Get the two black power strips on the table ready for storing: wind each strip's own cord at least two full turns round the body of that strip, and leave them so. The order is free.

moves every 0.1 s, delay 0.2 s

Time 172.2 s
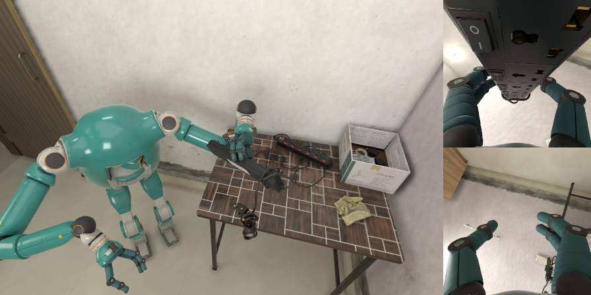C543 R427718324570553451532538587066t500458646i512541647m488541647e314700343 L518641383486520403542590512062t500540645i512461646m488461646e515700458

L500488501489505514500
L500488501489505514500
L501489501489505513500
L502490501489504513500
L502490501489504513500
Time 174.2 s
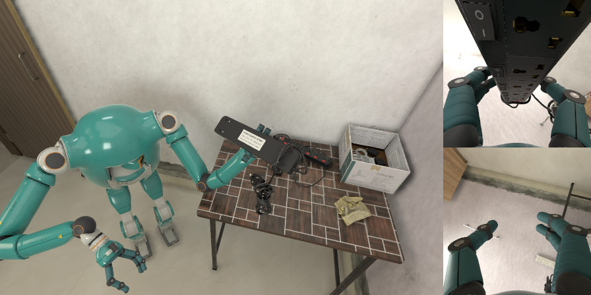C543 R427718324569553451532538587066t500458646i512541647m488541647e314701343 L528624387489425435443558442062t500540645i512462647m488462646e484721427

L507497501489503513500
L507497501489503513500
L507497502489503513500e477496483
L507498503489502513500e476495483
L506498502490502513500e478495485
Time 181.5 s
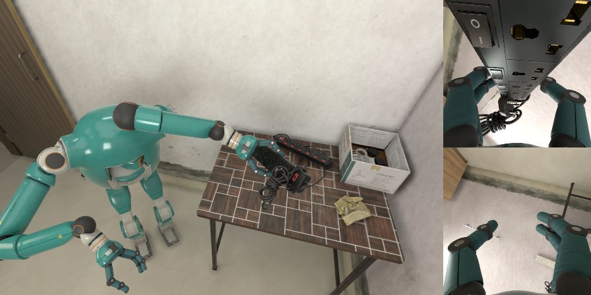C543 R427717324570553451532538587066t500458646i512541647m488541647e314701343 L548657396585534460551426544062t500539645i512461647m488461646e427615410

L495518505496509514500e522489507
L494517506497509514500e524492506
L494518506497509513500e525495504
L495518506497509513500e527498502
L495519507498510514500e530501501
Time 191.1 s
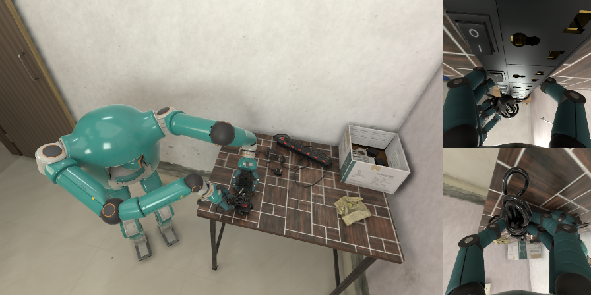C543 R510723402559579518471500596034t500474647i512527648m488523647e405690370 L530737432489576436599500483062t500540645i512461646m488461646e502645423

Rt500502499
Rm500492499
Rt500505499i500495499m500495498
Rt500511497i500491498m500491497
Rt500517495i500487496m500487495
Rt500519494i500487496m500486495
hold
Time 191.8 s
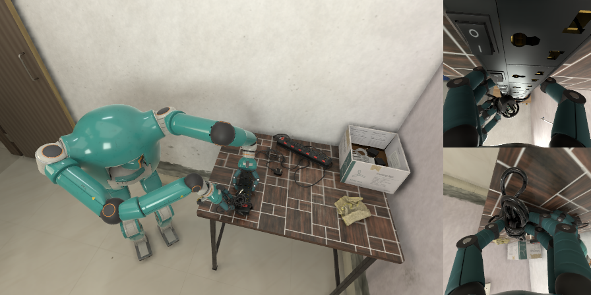C543 R510723402559579518471500596034t500471646i512525647m488520648e405690370 L530737432489576436599500483062t500540645i512461646m488461646e502645423

hold
R499501500504500500500
R497501500507500501500
R496503500510500501500
R495504500513500502500
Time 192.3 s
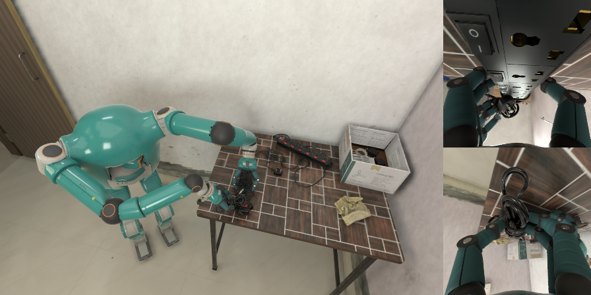C543 R510723402559579519471498596031t500473646i512523647m488519647e405691370 L530737432489576436599500483062t500540645i512461646m488461646e502645423

R494506500515500502500t500517495
R494507500515500502500
R494508500514499502500
R494508501513499501500
R494508501508499500500
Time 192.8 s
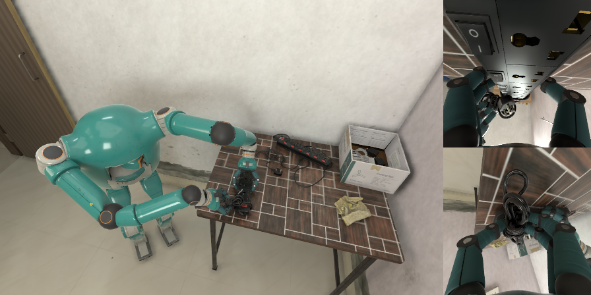C543 R507726402557573538472474592031t500473646i512523647m488519647e401697369 L530737432489576436599500483062t500540645i512461646m488461646e502645423

R495507501
R496506501
R496506501500500500500
hold
hold
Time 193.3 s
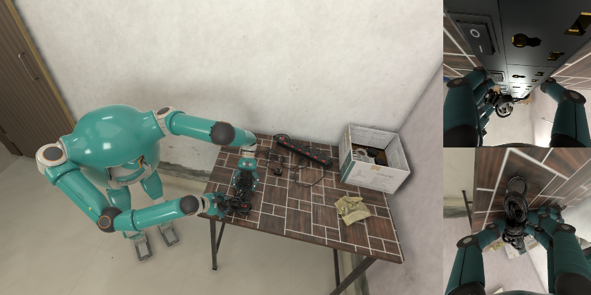C543 R505729403556568547471463588031t500473646i512523647m488519647e399702369 L530737432489576436598499482062t500540645i512461646m488461646e502645423

hold
R497503500499499497500
R495504500498499494500
R493504501497500493500
R493504501496500492500
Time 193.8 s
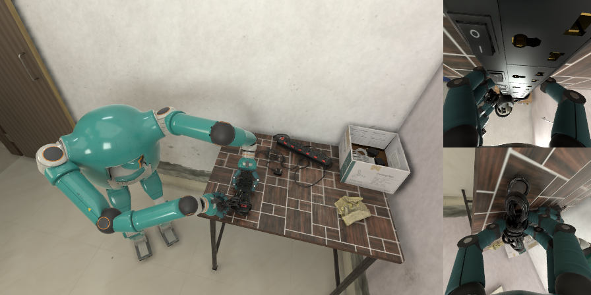C543 R504729403558566547469464588029t500474645i512524647m488517646e397704368 L530737432489576436598499482062t500539645i512461646m488461646e502645423

R495505500495500491500m500489496
R497505500493500490500
R500504500492501491500
R502503500493501493500i500487496
R502503500495500496500
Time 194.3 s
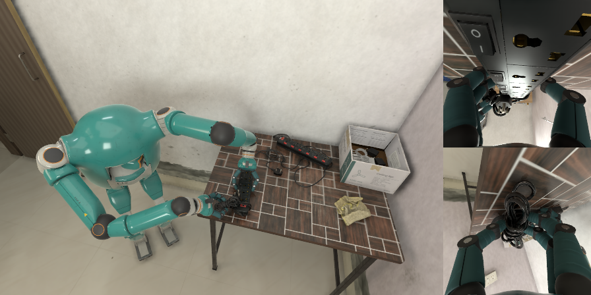C543 R503730403569559542465477591029t500474645i512524647m488516646e390711366 L530737431489576436598499482062t500539645i512461646m488460646e502645423

hold
hold
hold
Rt500514496i500490497m500492497
Rt500502499i500501499m500505500
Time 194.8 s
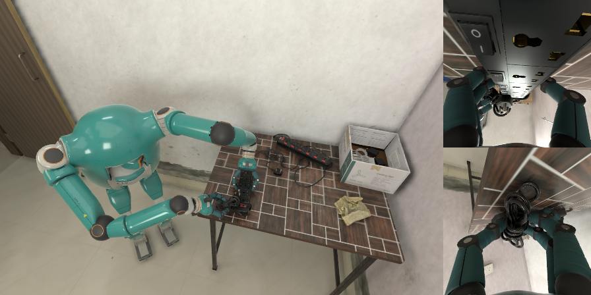C543 R504731403573557537464486592029t500474645i512524647m488516646e389712366 L530737431489576436598499482062t500539645i512461646m488461646e502645423

Rt500489500i500513500m500520501
Rt500484500i500516500m500524500
Rt500484500i500516500m500521500
Rt500491500i500509500m500511500
Rt500497500i500503500m500504500
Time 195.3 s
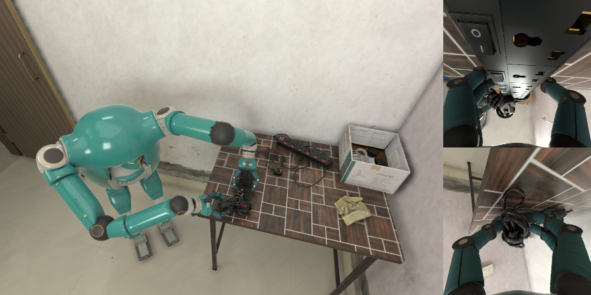C543 R504731403573557537464486592055t500463646i512536647m488534647e389713366 L530737431489576436598500482062t500540645i512461646m488461646e502645423

hold
hold
Rt500501500
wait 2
R499499500
R499497500
R497492498
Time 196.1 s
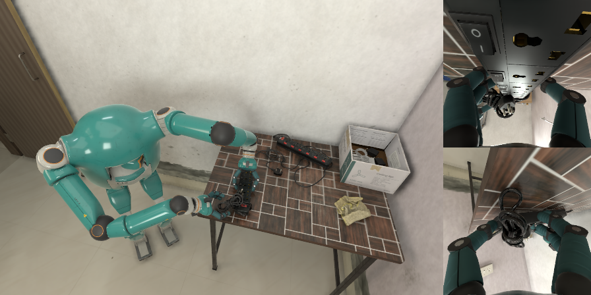C543 R504731403573557537464486592066t500458646i512541647m488541647e389712366 L530737431488576436598500482062t500540645i512461646m488461646e502645423

R495485497
R493479496
R492474496
R493479496
R496490498
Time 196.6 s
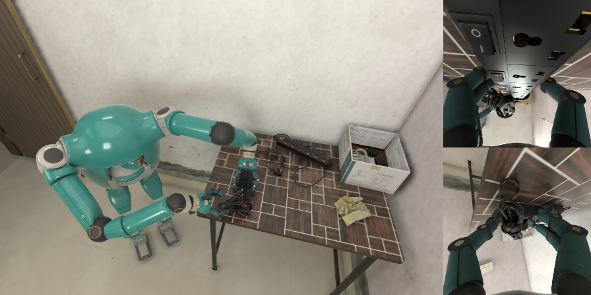C543 R502726402573557537464486592066t500458646i512541647m488541647e388710364 L530737432488576436598500482062t500540645i512461646m488461646e502645423

hold
hold
hold
Li500526495
R501500500
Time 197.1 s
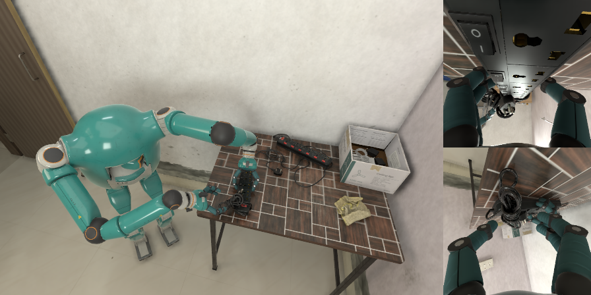C543 R499719401573557537464486592066t500458646i512541647m488541647e388708361 L530737432488576436598500482062t500540645i512461646m488461646e502645423

hold
hold
hold
R508498498505506502500t500491500i500508500m500509500
R515497496510512504500t500483500i500516500m500517500
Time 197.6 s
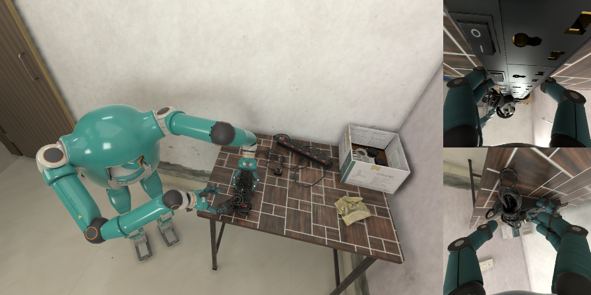C543 R500719401573557537464486592066t500458646i512541647m488541647e388708362 L530737432488576436598500482062t500540645i512461646m488461646e502645423

R517496495511514504500t500485500
R517495495511514504500
R517495495512514504500
R516496495512514504500
R517496495511514505500
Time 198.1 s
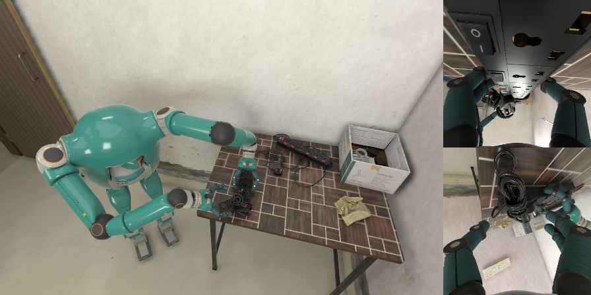C543 R507718399577556532483470594096t500443646i512556647m488557647e392708366 L530737432488576436598500482062t500540645i512461646m488461646e502645423

R517495495511514505500
R516495495511514504500
R517496495511514504500
R517497496510513504500
R515500497509512504500
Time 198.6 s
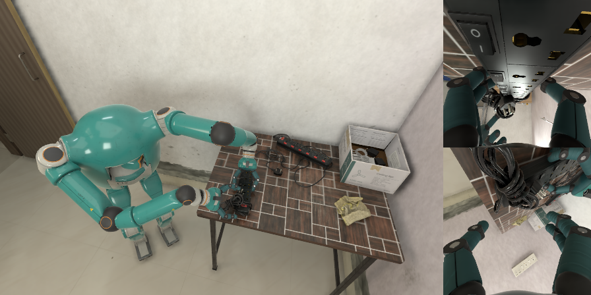C543 R516715395579556523511449585098t500442646i512557647m488558647e399705372 L530737432488576436598500482062t500540645i512461646m488461646e502645423

R512508499506508502500
R509516502
R505512502501501500500
hold
hold
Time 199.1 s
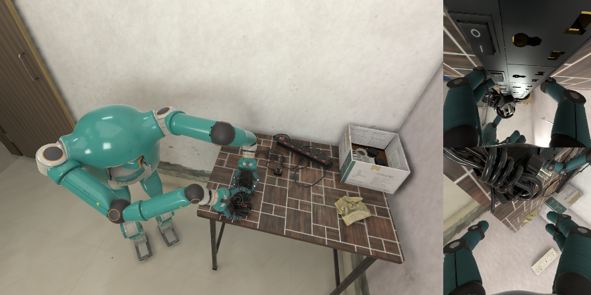C543 R524718394580558518528439574098t500442646i512557647m488558647e405702378 L530737432488576436598500482062t500540645i512461646m488461646e502645423

R503505502
R506510505
R506508509
R505504510
R504499511
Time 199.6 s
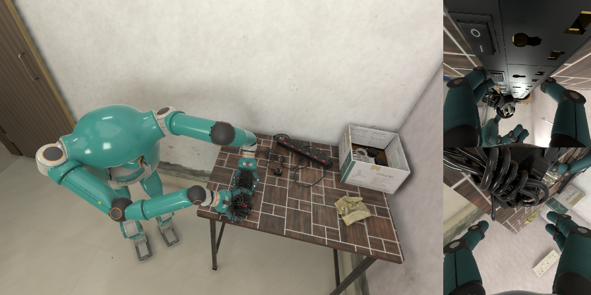C543 R525721396580557518528439574098t500442646i512557647m488558647e406702380 L530737432488576436598500482062t500540645i512461646m488461646e502645423

R504496513
R503495515
R502496516
R502497516t500507502
R502498517t500511502
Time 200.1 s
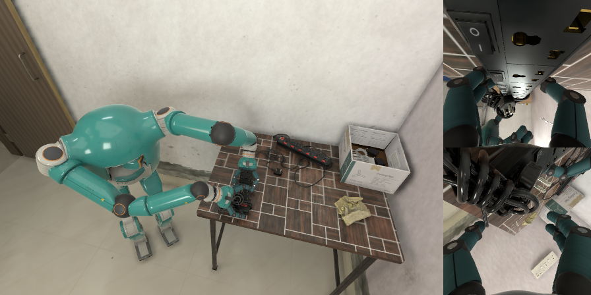C543 R527721400580558517528440574105t500436644i512557647m488558647e408701384 L530737432489576436599500483062t500540645i512461646m488461646e503645423

R502499517t500514502
R502499517t500517503
R501499515t500520503
Rt500522503
Rt500525503
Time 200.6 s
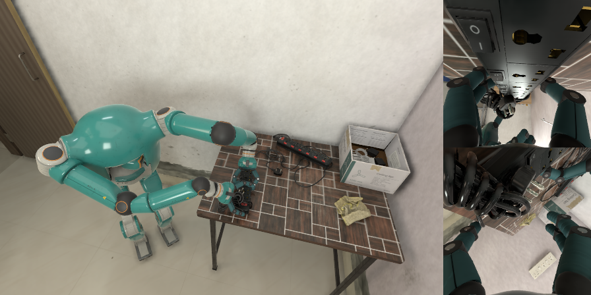C543 R528720404580558515528441576110t500430643i512557647m488558647e409700386 L530737433489576437599500483062t500539645i512461646m488461646e503645424

Rt500527503
Rt500528503
Rt500529503
Rt500529502
Rt500530502
Rt500530501
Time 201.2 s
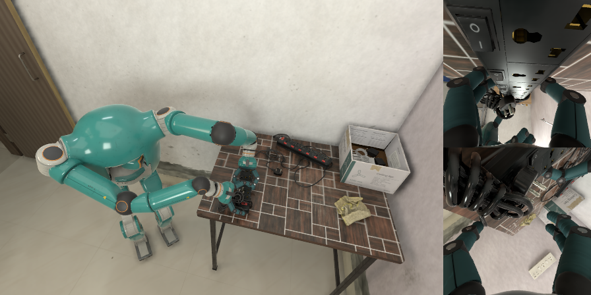C543 R528720404580558515529442576106t500435644i512557647m488558647e409701386 L530737434489577437599500483062t500539645i512461646m488461646e503645424

Rt500530501
hold
Rt500529501
Rt500529500
Rt500529500
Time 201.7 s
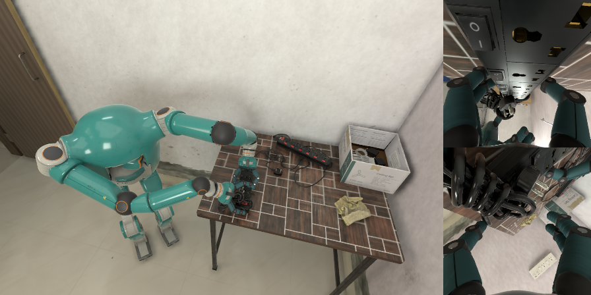C543 R528720404580559515529442576101t500439645i512557647m488558647e409701386 L530737434489577437599500483062t500540645i512461646m488461646e503645424

hold
R501497512t500529500
R499497504
R497496497
R496495493
R495493492t500521499
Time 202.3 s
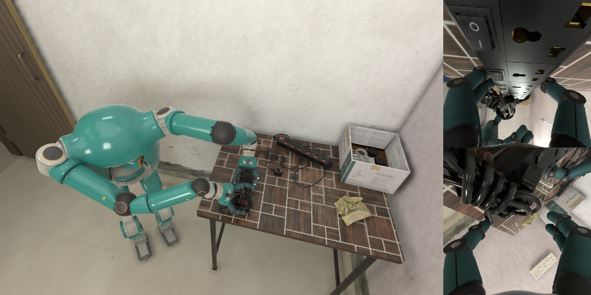C543 R528721402580559515529441575095t500446646i512557647m488558647e409701385 L530737434489576436599500483062t500540645i512461646m488461646e503645424

R495492493t500517499
R496492495t500512499
Rt500505499
R499498500t500499499
R500500500500500500500t500493500
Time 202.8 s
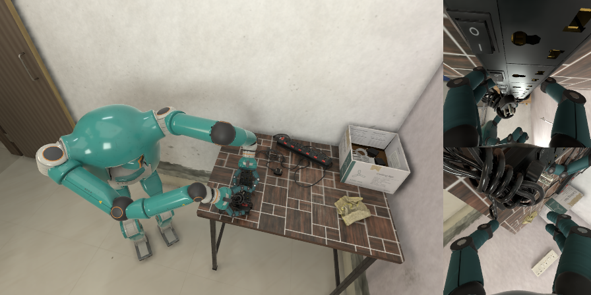C543 R525719397580558517528439574079t500462646i512557647m488558647e406702381 L530737432489576436599500483062t500540645i512461646m488461646e503645423

Rt500490500
Rt500486500
R499500499t500485499
Rt500485499
hold
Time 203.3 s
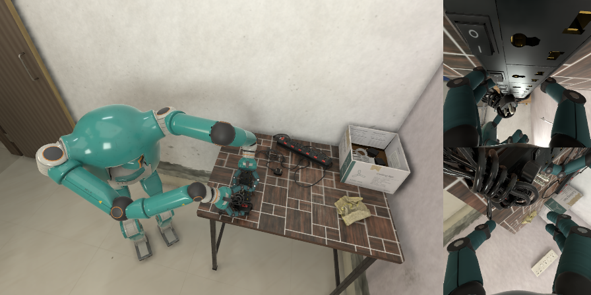C543 R525718397580557517528439574088t500452646i512557647m488558647e406702381 L530737432489576436599500483062t500540645i512461646m488461646e502645423

R499499499t500497500
R496498496
R492499495
R489502497
R490503499
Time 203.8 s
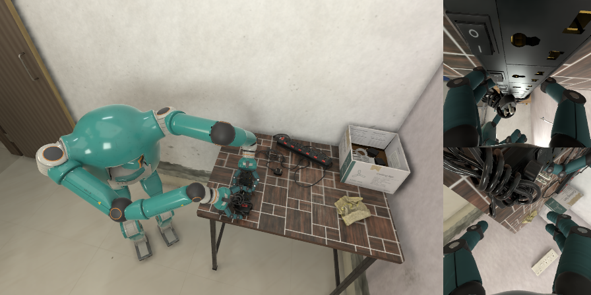C543 R524718396580558517528439574099t500441645i512557647m488558647e405703380 L530737432489576436599500483062t500540645i512461646m488461646e502645423

hold
R499500500
hold
hold
hold
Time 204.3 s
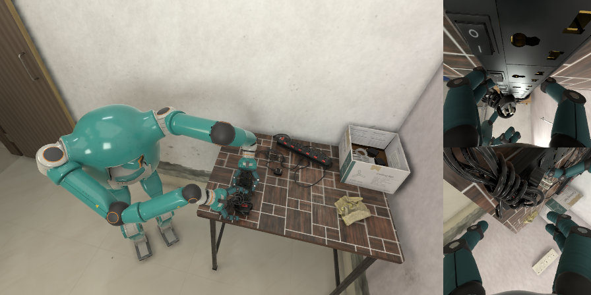C543 R520719396580558517528439574099t500441645i512557647m488558647e402706378 L530737432489576436599500483062t500540645i512461646m488461646e502645423

R504501507
R508503513
R508502515
R506501513
R505500513
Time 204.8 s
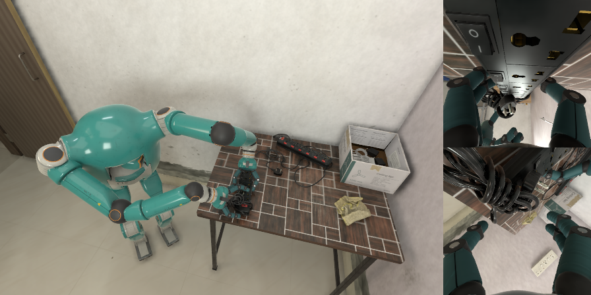C543 R523720399580558518528439574099t500441645i512557647m488558647e404705380 L530737432489576436599500483062t500540645i512461646m488461646e502645423

R504499512
R504499512
R504499511t500503501
R503500508t500505501
Rt500507501
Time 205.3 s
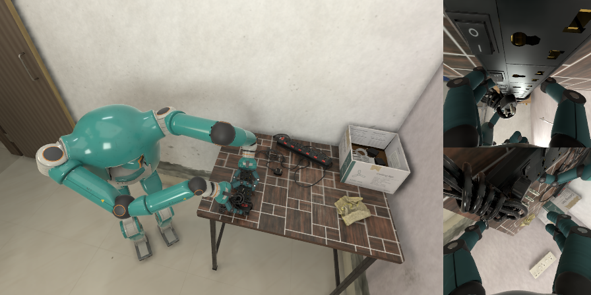C543 R525719405580558517528439574103t500437645i512557647m488558647e407703384 L530737432489576436599500483062t500540645i512461646m488461646e502645423

R500500504t500508502
Rt500509502
Rt500510502
R501500506t500511501
R502499509t500511501
R502498510t500511501
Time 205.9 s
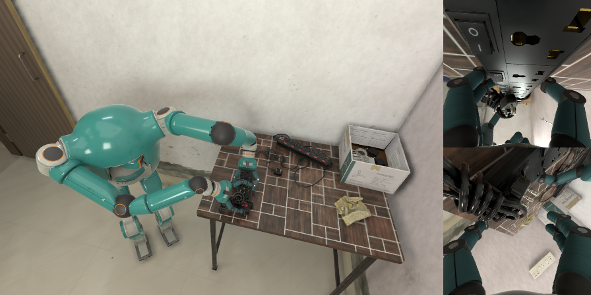C543 R526719405580558516528440575102t500438645i512557647m488558647e407703384 L530737432489576436599500483062t500540645i512461646m488461646e502645423

R502498509t500511501
Rt500512501
Rt500513502
R500498507t500514502
hold
Rt500515502
R500499506t500515501
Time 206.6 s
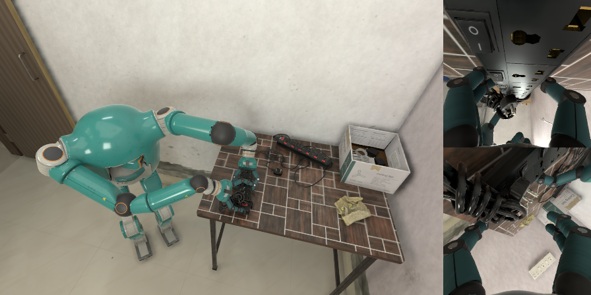C543 R526719407580558516529440575102t500438645i512557647m488558647e408702385 L530737432489576436599500484062t500540645i512461646m488461646e503645423

R498499502t500516501
R496498498
R493498493t500515501
R489496488
R486493483
R485491482t500508501
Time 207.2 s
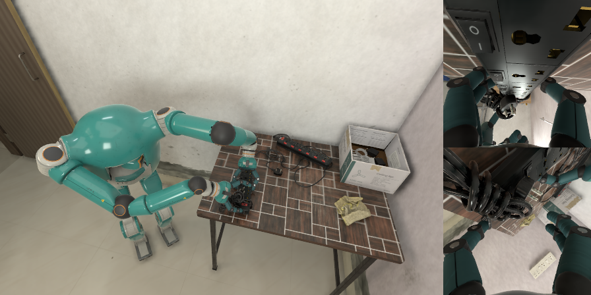C543 R524720404580558517528440574096t500444646i512557647m488558647e406704383 L530737432489576436599500483062t500540645i512461646m488461646e503645423

R489495487t500498500
R496499495t500490500
Rt500489499
Rt500492499
R500498500 L500501500t500476495i500519497m500519497
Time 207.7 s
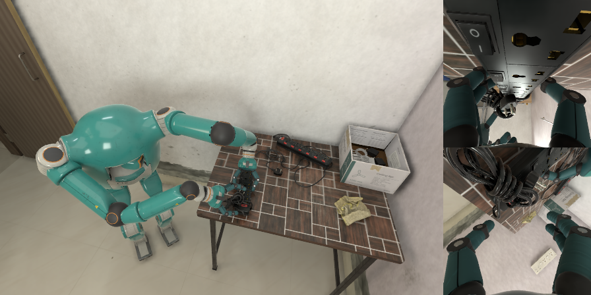C543 R519717398580557518528439574090t500450647i512557647m488558647e402707377 L530737432489576436599500483062t500540645i512461646m488461646e502645423

R499489499 Lt500492499i500507500m500506500
R497479498t500499500 Lt500501500i500499500m500499500
R496476497498500499500 Lt500502500i500498500m500498500
R495478496495500499500 Lt500503500i500497500m500497500
R494481494492500498500 Lt500503500i500496500m500496500
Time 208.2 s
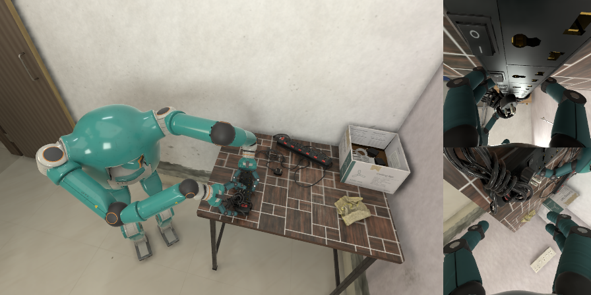C543 R518712397580557517528439574098t500442646i512557647m488558647e402705376 L530737432489576436599500483064t500541645i512460646m488460647e502645423

R493483492489499496500 L500497501t500512500i500488500m500489500
R491486490487499496500 L499482506500501501500t500515500i500485500m500486500e498487504
R490487490485499495500 L498465511499503502500i500488500e497479507
R490488489484499495500 L502457514500500500500t500506500e493474506
R490488489485499495500 L507458514501496497500
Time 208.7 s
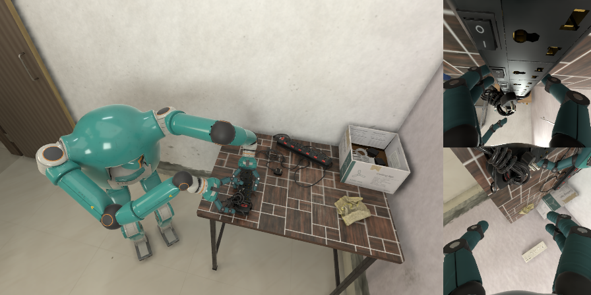C543 R514702393583556509524451584099t500442646i512557647m488558647e401701371 L530734433488576436598501482085t500552645i512449647m488450647e502643424

R490488489485500495500 L512469510502493492500
R490488489484500495500 L517481506503490489500
R490488489484499495500 L519488504503488488500
R490489489485499495500 L520490505503487488500
R490488488485499495500 L520491507504487488500
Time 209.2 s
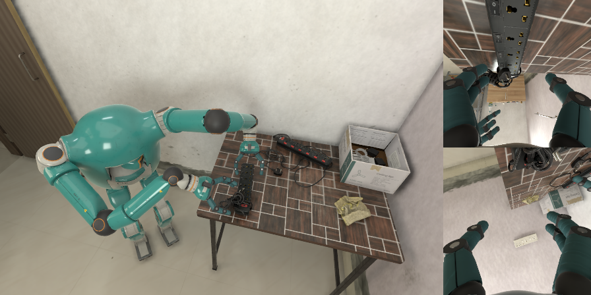C543 R509695387588548494520476595099t500442646i512557647m488558647e396700364 L535715439501578437599491491097t500558645i512443646m488444647e497631424

R491489489485499495500 L519491508504487488500
R494493494491500497500 L519492508504486488500
L519493509505486488500
L519493511505486489500
L519494511505486490500
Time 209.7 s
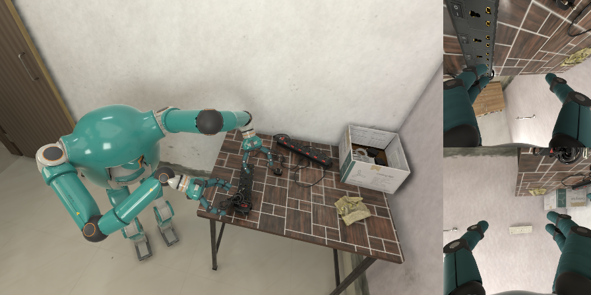C543 R504689382591538484517500599099t500442646i512557647m488558647e391699358 L547710442534577447594468514097t500558645i512443646m488444646e491629419

L519495511506486490500
L519496511507485490500
L520497511508485491500
L520497512508485491500
L519497513508485492500
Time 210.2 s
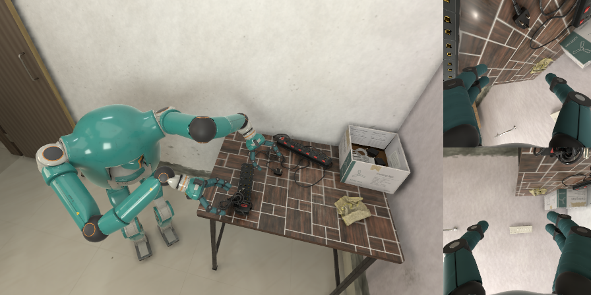C543 R504689382591538484517500598099t500442646i512557647m488558647e391699358 L558707449561572468579448533097t500558645i512443646m488444646e484632412

L519497513508485493500
L518497513508484494500
L518497514507483496500
L517497514506483498500
L517498514505482500500
